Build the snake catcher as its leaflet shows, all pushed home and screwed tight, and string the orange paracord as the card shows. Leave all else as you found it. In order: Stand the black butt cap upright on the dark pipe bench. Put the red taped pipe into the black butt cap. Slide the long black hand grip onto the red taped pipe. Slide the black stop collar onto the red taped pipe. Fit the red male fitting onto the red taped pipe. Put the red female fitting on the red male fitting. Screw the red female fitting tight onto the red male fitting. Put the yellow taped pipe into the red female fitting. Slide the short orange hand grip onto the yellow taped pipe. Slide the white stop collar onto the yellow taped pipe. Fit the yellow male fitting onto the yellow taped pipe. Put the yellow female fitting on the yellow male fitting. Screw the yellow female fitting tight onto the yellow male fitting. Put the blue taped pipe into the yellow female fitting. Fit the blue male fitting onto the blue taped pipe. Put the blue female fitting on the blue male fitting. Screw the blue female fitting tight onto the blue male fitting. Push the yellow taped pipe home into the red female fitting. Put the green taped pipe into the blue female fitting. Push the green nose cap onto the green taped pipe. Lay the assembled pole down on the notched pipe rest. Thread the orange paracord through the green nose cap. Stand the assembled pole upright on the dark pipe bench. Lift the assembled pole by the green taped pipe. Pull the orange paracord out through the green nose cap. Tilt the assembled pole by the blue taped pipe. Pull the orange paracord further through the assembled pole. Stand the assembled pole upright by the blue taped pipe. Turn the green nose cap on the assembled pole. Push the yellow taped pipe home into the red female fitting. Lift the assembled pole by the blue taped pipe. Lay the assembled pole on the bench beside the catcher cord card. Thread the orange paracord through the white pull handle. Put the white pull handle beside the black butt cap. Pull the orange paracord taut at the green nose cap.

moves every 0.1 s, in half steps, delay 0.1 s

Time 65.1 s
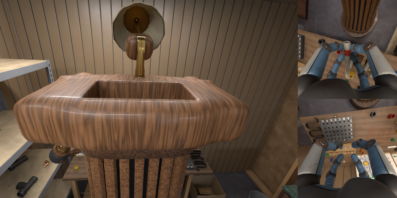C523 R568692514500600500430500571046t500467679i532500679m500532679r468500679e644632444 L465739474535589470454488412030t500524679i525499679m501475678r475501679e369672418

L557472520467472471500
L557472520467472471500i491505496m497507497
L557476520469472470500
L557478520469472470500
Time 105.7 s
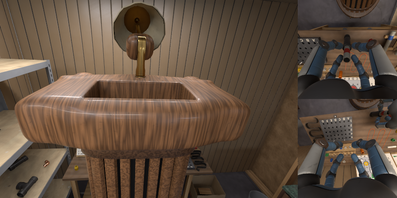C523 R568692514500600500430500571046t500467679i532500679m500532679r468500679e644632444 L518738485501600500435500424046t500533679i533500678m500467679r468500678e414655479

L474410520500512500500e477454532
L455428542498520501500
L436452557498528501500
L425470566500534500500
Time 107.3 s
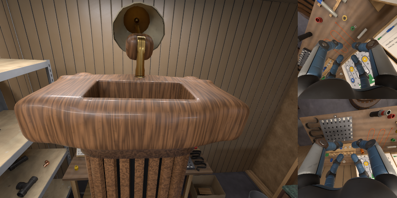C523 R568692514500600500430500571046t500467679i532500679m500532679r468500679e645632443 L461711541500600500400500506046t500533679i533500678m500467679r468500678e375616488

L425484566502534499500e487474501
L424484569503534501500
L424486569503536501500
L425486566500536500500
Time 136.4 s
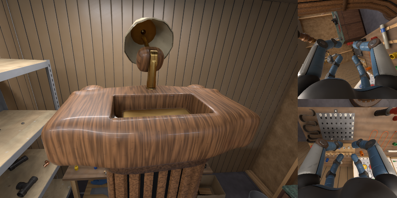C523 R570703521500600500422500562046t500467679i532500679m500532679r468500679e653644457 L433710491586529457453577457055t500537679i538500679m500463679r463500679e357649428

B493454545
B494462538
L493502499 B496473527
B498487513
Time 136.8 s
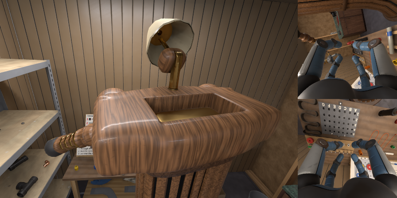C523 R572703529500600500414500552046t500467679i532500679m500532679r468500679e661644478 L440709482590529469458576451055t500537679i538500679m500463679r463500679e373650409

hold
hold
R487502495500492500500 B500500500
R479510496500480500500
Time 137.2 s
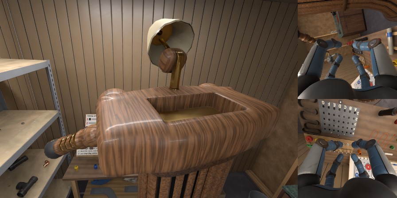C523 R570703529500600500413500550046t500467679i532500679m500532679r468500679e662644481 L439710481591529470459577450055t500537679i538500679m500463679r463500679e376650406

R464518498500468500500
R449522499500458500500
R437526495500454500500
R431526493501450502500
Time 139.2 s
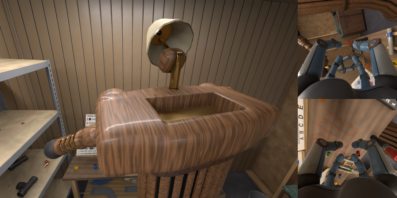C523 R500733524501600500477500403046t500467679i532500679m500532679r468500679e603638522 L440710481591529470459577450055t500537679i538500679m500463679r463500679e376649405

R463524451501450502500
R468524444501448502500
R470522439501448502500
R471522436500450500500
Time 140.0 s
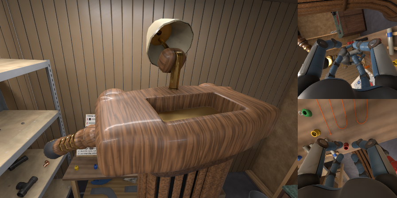C523 R485745499501600500553500416046t500467679i532500679m500532679r468500679e580639524 L440710481591529470459577450055t500537679i538500679m500463679r463500679e376649405

R479550448500458500500
R486564458498468501500
R492556477499484503500
R501542493
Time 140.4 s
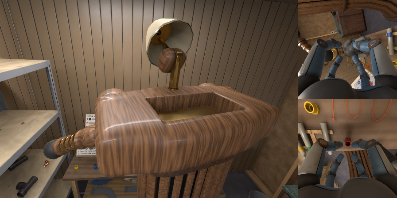C523 R480757488501600500575499434046t500467679i532500679m500532679r468500679e569642522 L440710481591529470459577450055t500537679i538500679m500463679r463500679e376649406

R504522500
hold
hold
hold
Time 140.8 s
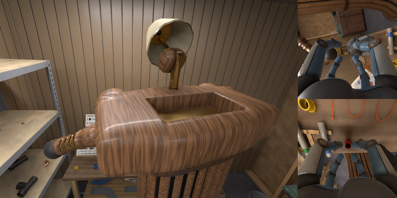C523 R480761488500600500576500434046t500467679i532500679m500532679r468500679e568645520 L440710481591529470459577450055t500537679i538500679m500463679r463500679e376649406

hold
R502498499
R503498501
R505498502
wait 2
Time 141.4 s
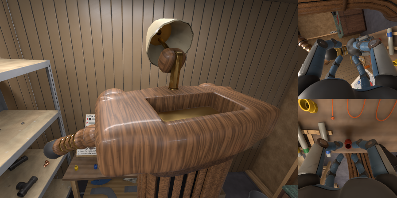C523 R480761489500600500575500434046t500467679i532500679m500532679r468500679e568645520 L440710481591529470459577450055t500537679i538500679m500463679r463500679e376649405

hold
R504510498t500501499i498500499m500498499r502500499
R504524498t500504498i493500497m500493497r507500497
R504540498t500501500i499500500m500499500r501500500
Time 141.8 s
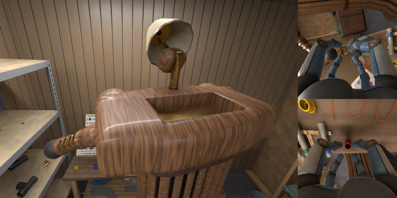C523 R480762489500600500575500434045t500467678i532500679m500532679r468500679e568645520 L440710481591529470459577450055t500537679i538500679m500463679r463500679e376649405

R505548498t500503500i496500499m500496499r504500499
R505542498t500504498i494500497m500494497r506500497
R504528498t500500501i502500501m500502501r498500501
R504514498
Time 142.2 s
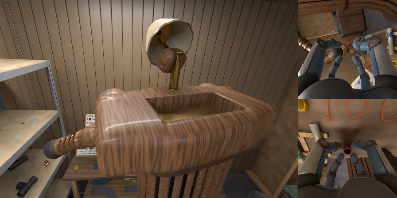C523 R480771489500600500575500434037t500471677i527500677m500527677r473500677e567650517 L440710481591529470459577450055t500537679i538500679m500463679r463500679e376649405

Rt500497502
hold
hold
R504498498t500505500i496500500m500496500r504500500
hold
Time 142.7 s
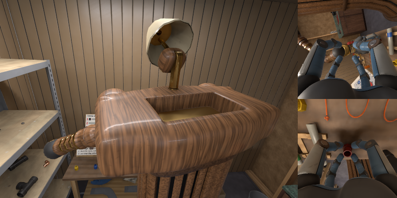C523 R480773489500600500575500434042t500469679i531500679m500531679r469500679e567651516 L440710481591529470459577450055t500537679i538500679m500463679r463500679e376649406

Rt500505500i495500500m500495500r505500500
Rt500505500i495500500m500495500r505500500
Rt500505500i495500500m500496500r505500500
Rt500505500i495500500m500495500r505500500
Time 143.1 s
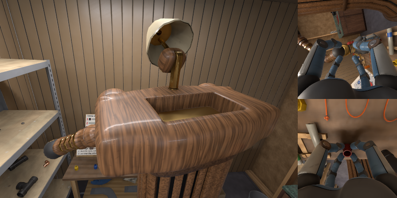C523 R481773489500600500575500434030t500476679i525500679m500525679r475500679e567651516 L440710481591529470459577450055t500537679i538500679m500463679r463500679e376649406

Rt500505500i495500500m500495500r505500500
Rt500500499i495500500m500499500r501500500
Rt500504498i495500497m500495497r505500497
Rt500509495i488500493m500487493r513500493
Rt500513494i483500490m500482490r519500490
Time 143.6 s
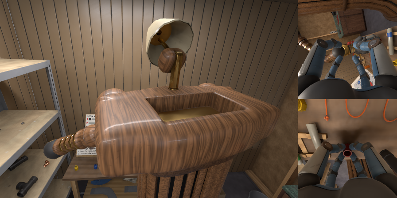C523 R481773489500600500575500434025t500479679i521500679m500523679r477500679e567651516 L440710481591529470459577450055t500537679i538500679m500463679r463500679e376649406

Rt500510495i487500493m500486493r515500493
R502494499r514500493 Lt500501500i501500500m500499500r499500500
R502482499i487500493m500486493
R502464499m500485492r515500492
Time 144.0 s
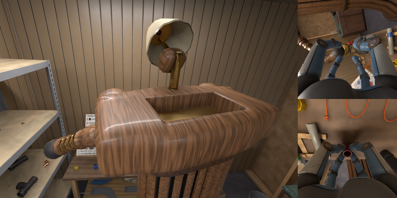C523 R481773489500600500575500434023t500480678i521500678m500522679r478500679e567651516 L440710481591529470459577450056t500538679i538500679m500462679r463500679e376649406

R504440498i486500492
R504420498500498500500t500510495
R507408497499494498500t500511494i484500491m500484491r517499491e505446531
R512404497499488498500t500512493i483500490m500482490r519499489e506438532
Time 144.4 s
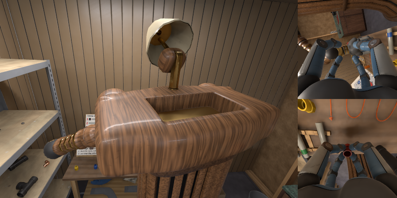C523 R481761489499600501576501435023t500480679i521500678m500522678r478500679e570645520 L440710481591529470459577450057t500538679i539500679m500462679r462500679e376649406

R518402496499480498500t500513492i481500489m499480489r520499488e512434532
R526402495499472498500t500513493r520500489 L506500499500498500500
R532404494499464498500 L521506497498494496500
R539406494499460498500 L538512496495488494500
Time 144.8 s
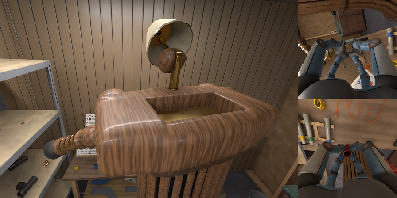C523 R484739488500600501584501447022t500480678i521500678m500522678r479500678e573631527 L440710482591529470460577450057t500538679i539500679m500462679r462500679e376650405

R542408492497456499500 L564522496492480486500e526546475
R549414491497454499500 L585532495490474483500e538562463
R561428490499452498500 L596538494488470479500e551574451
R572442490499450498500 L600540493487468480500e557576446
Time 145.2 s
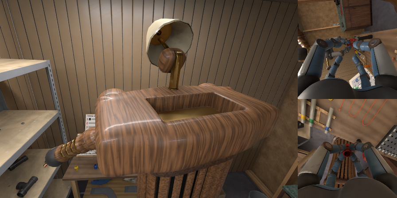C523 R493719487499600500597501477022t500480678i521500678m500522678r479500678e580613532 L453715481597518482474577441057t500538679i539500679m500462679r462500679e381660398

R584464487499452498500 L601540495487470482500e562572448
R593484487499454498500 L600542497490474483500e565566460
R591498488499458498500 L598548500492482488500e562558481
R580508488499464498500 L593552502496490495500e556548499
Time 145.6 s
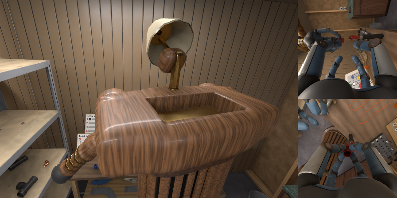C523 R510711484499600501599501513022t500480678i521500678m500522678r479500678e593600534 L474724481600502502500573431057t500538679i539500679m500462679r462500679e394675386

R554518493499476498500 L588550505497494499500e550538513
R529522496499488498500 L581546505e545530522
R511516495 L572536505e538524522
L564524502501500502500e531520517
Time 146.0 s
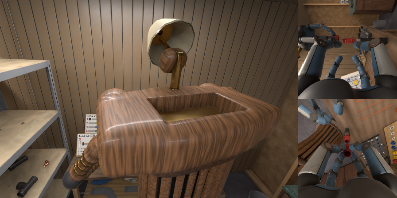C523 R523714483500600500595500533022t500480678i521500678m500522678r479500678e601598533 L494735482600499507506571430057t500538679i539500679m500462679r462500679e406684388

L557514501e524516514
L550506500
L547502501
L545500502
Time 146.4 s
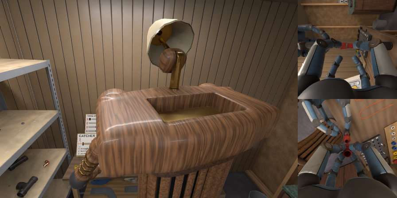C523 R523715483500600500595500533022t500480678i521500678m500522678r479500678e601599533 L507739483600499507505571430057t500538679i539500679m500462679r462500679e412688390

L540498502
L533498501
L517500499
L505498498
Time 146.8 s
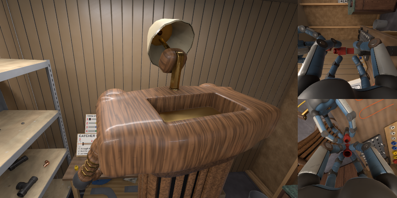C523 R523715483500600500595500533022t500480678i521500678m500522678r479500678e601598533 L516739484600500507505571430057t500538679i539500679m500462679r462500679e416690391

hold
hold
hold
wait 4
R497500499
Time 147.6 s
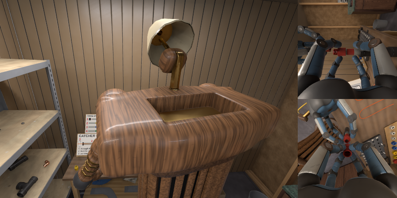C523 R523715483500600500595500533022t500480678i521500678m500522678r479500678e601599533 L516739484600500507505571430057t500538679i539500679m500462679r462500679e416690391

R493502499
R491504500
R492504501
R492504501
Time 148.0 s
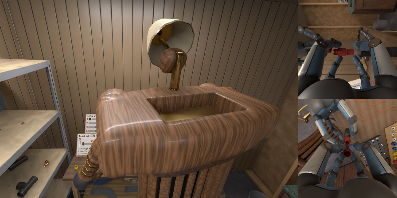C523 R522716483500600500595500533022t500480678i521500678m500522678r479500678e600599533 L516739484600500507505571430057t500538679i539500679m500462679r462500679e416690391

R492504501
R492502501
R492502501
R492504501
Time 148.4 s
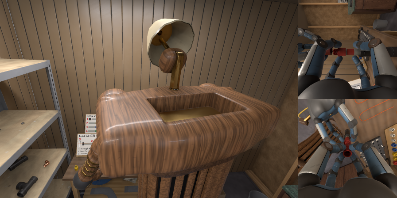C523 R520717484500600500595500533022t500480678i521500678m500522678r479500678e598600533 L516739484600500507505571430057t500538679i539500679m500462679r462500679e416690391

R494506501
R497508499
R501510497
R501510497
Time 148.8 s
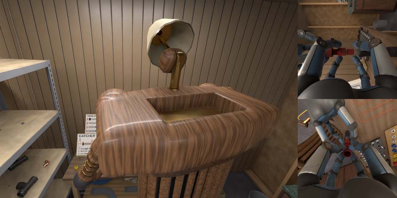C523 R518718484500600500595500533022t500480678i521500678m500522678r479500678e597601533 L516739484600500507505571430057t500538679i539500679m500462679r462500679e416690391

R501510497i482501490r520499488
R501510497
R501510497
R502510499
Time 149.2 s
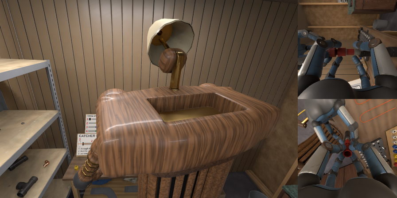C523 R518721484500600500595500533022t500480678i521500678m500522678r479500678e596603533 L516739484600500507505571430057t500538679i539500679m500462679r462500679e416690391

R502508499
R501498497
R501498497
hold
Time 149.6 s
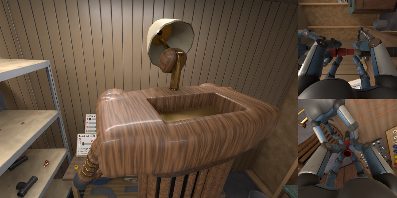C523 R518721484500600500595500533022t500480678i521500678m500522678r479500678e596604533 L516739484600500507505571430057t500538679i539500679m500462679r462500679e416690391

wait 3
Lt500498500i497500500m500502500r503500500
L498498496t500496500i494500500m500504500r505500500
Lt500496500m500504500
Lt500496500i494500500m500505500r505500500
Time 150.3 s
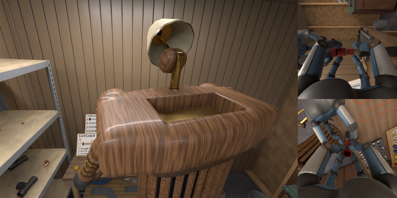C523 R518721484500600500595500533022t500480678i521500678m500522678r479500678e596604533 L516739484600500507505571430052t500536679i535500679m500464679r465500679e416690391

Ri482499490r520500489 Lt500496500i494500500m500505500r505500500
Lt500496500i497500499m500505500r505500500
Lt500496500i500499499m501500500r505500500
Lt500496500i500499499r505500500
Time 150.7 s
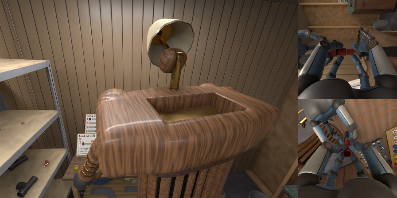C523 R518721484500600500595500533022t500480678i521500678m500522678r479500678e596604533 L516738484600500507505571430044t500531679i532501680m499467679r470500679e416690391

Lt500496500r505500500
Lt500496501r502500500
Lt500496501r500500499
Lt500499500i498499499m500502499r503500499
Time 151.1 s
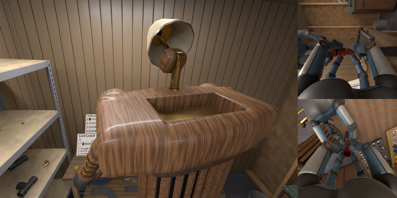C523 R518721484500600500595500532022t500480678i521500678m500522678r479500678e596604533 L516739484600500507505571430041t500526680i533501679m500466679r473500679e416690391

R502500499500506500500 Lt500497497i492499497m500508497r509500496
R502500499500546500500 L502500499t500493495i487500494m500514494r515501494
R502500499500588500500 L502504499t500492495i487499494r515501493
R502500499500604500500 Li491499497m502511496
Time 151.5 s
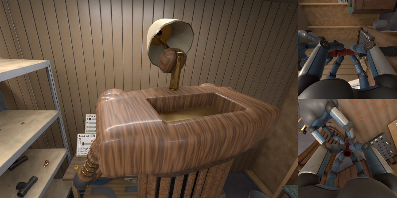C523 R518721484500600500600500498022t500480678i521499678m500522678r479500678e601610531 L516739484600500507505571430035t500524677i528501677m499470678r476498678e416691391

R502500499502608499500 Lt500493496i490498496m502511495r514503493
R502500499502608499500 Lt500493497m502512495r514504493
R501500497502608499500
R501500497502608499500e538584461
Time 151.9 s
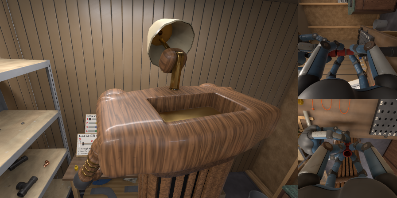C523 R519721485500600500573499432022t500480678i521499678m500522678r479500678e608622527 L516739484600500507505571430034t500524677i528501677m499470678r476498678e416691391

R502500499503608501500
R504500498502608499500
R503500497502606499500 Lm503512495r514506493
R501502497502608499500
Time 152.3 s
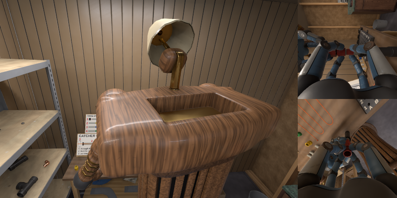C523 R519722485500600500499500400022t500480678i521499678m500522678r479500678e617641517 L516739484600500507505571430034t500524677i528501677m499470678r476498678e416691391

R501502497502610499500
R501500497502612499500i482501490r519498490e512590429
R501500497502614499500
R501502497502614499500
